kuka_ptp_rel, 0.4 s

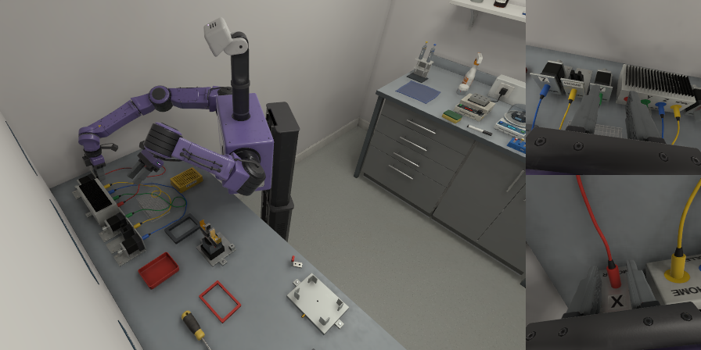R joints 94 15 58 44 95 78 152, 683 -179 900, 10 5 -99, -50 87 0, 36. L joints 126 -3 59 110 37 113 101, 482 26 1042, 73 44 -52, 51 -86 0, 36. Torso joints 776. Base. Camera 193 1000 1933, -17 -70 -69, -98 20 3

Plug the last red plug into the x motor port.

R: PTP_REL {A1 2.64, A2 2.25, A3 -0.24, A4 4.25, A5 -0.34, A6 0.79, A7 1.12}
L: PTP_REL {A1 0.04, A2 -0.05, A3 0.03, A4 0.04, A5 0.02, A6 0.07, A7 0.02}
